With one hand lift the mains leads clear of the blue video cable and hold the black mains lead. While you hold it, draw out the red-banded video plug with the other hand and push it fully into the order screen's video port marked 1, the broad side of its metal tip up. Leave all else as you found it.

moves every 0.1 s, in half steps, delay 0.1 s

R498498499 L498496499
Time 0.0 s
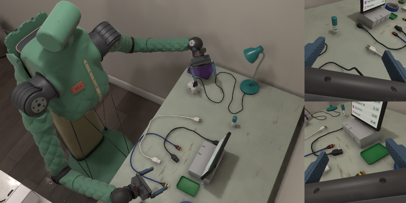C556 R488878401581527552555493417110e349926429 L557873546522536409402510481110e438898645

R498494501 L498494501
R498484501e504488499 L498484501e504488499
R496472501e504474501 L496472501e504474499
R496460499e502460499 L496458499e504460499
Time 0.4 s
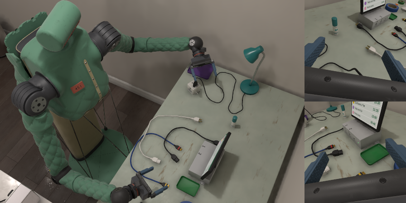C556 R488877401581527551555493417110e350925428 L557871545522536409402510481110e439897645

R496452499e505456496 L496450499e506456500
R498442499e509452493 L498440499e511452501
R498444501e507454496 L498444501e509454502
R498450501e506456498 L498450501e506456500
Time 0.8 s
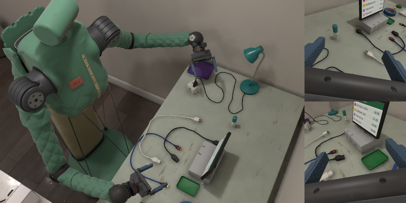C556 R488868401581527552555493417110e350916428 L557862545522536409402510481110e439888645

R498454499e504456499 L496452501e504456499
R498454499e504456499 L496454499e506456498
R498456499e504456499 L496456499e504456499
R496456501e504458501 L498456499e506458498
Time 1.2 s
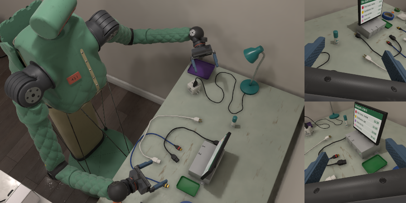C556 R488857401581527551555493417110e350907428 L557852546522537409402510481110e439879645

R496456501e504458499 L498454499e506460498
R498456499e504458499 L498454501e506458498
R498454499e504456499 L496454501e504456499
R498454499e504456499 L496454499e504456499
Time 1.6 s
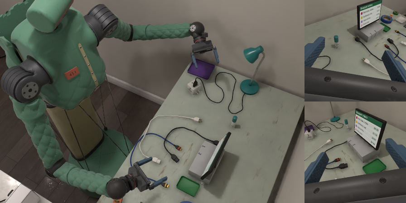C556 R488849401581527551555493417110e350898428 L557843546522537409402510481110e439870645

R496456501e504456499 L496456499e506458498
R496456501e504456499 L498454499e506458498
R496460499e502456501 L498458501e503458497
R498470499e501460504 L496468501e501464496
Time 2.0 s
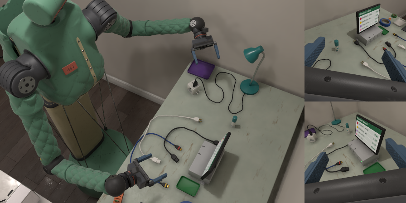C556 R488840401581527552555493417110e350889428 L557834545522536409402510481110e439861645

R498484499e503478503 Le501480496
L496494499
L498496499
hold
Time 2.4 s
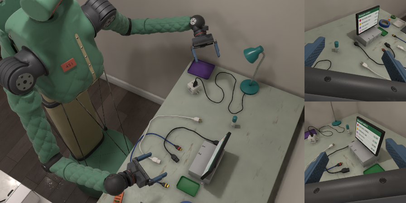C556 R488838401581527552555493417110e349884429 L557832546522536409402510481110e438857645

hold
R499500502483498490500 L485502490502500499500
R501506504462494482496 L471512477504500501492
R502514508438488472500 L452524462507502502500
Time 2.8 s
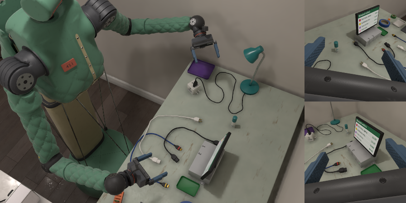C556 R489838401582528550555484418110e349884428 L556833544521537410402510481110e438857645

R504518507420486467494 L438532451507502502487
R507520509411482465500 L432536444509502502500
R508520508407478466497 L430540443509504504494
R509520510405476466500 L429540441509504504500
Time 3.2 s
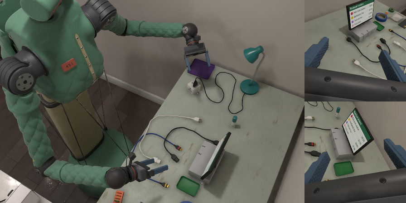C556 R490842403584536541554432450101e342883423 L543840534520543412402509483091e432857645

R509522510406474470500 L429540441509502504495
R507520509407472474500 L430538443511502503500
R507518509406470477495 L430540443511504503494
R507518509407470479500 L430538443509504504500
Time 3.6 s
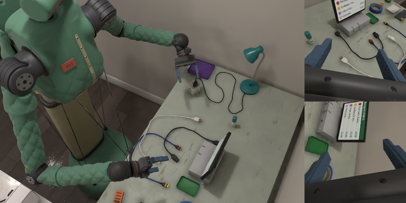C556 R493847405585544530541410516096e335878411 L529849522517550415401508485080e426858644

R497498497500500500497 L501496502500500500495
hold
R499498498
R497496497 L497496497
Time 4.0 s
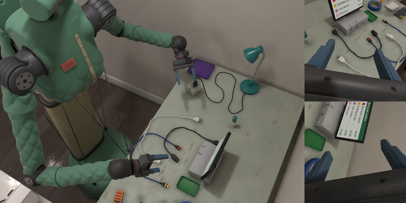C556 R493848405584545529540411522093e334877408 L528850521516550415401508485075e426858644

L496494499
R496498499500500500500
Re513508517
Re519516532
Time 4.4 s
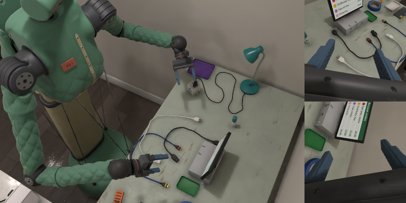C556 R493848406584545529540411522093e334877408 L528850521517550415401508485075e426858644

Re524518539
R499496502
hold
hold
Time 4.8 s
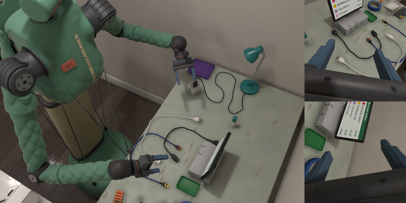C556 R493848405584545529540411522093e337879414 L528850521517550415401508486075e425858644

hold
R510490512507494490497 L484504488502500499497
R525482522514486477500 L471514477504500501494
R533476530520482469500 L454524461507502502500
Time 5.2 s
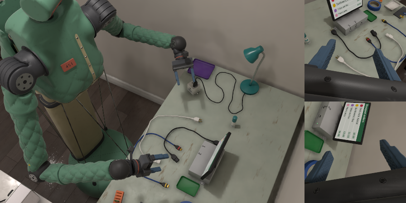C556 R495847407586540533535409520090e337880415 L526851520516551416401508486069e425858644

R534472532522482467497 L443532452507502502496
R535472534524480466500 L432538444509502502500
R534472532522480467500e549514540 L430540445509502504496
R531474529515482467500 L429538441509504504500
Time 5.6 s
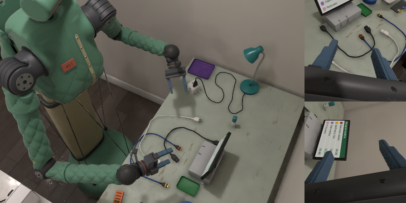C556 R503842413586514549511401509087e343882420 L515858510515556418401507487061e421861641

R524480525502484464496 L432540442509504504495
R513488517472490458500 L430540443509502504500
R504494507443498452500 L430538445509502504496
R499494504424504445500 L427538442509502504500
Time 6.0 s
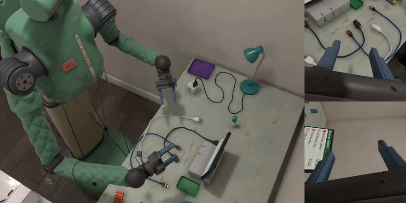C556 R508839418582496557483403518083e351884427 L501867498512561422401505489052e416866634

R497496505420504444496 L430538443511504503496
R498498507420504444500 L430538445511504503500
R500498506419504442500e508502506 L433540446509502504496
R502498506419504440500 L432540444509502504500
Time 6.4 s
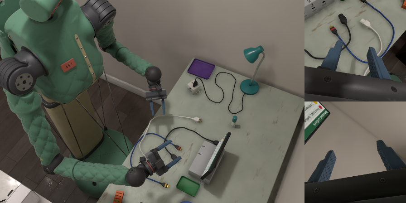C556 R508839419582497557452442566079e351884426 L486876487509567427400504492044e408871625

R502498506419504442497 L430540443509502504495e473522447
R502498506419504442500 L430540443509504504500e473518447
R500496506419504442500 L430542443509504504496e468518447
R499496504419504442500 L437544445509502504500e470516446
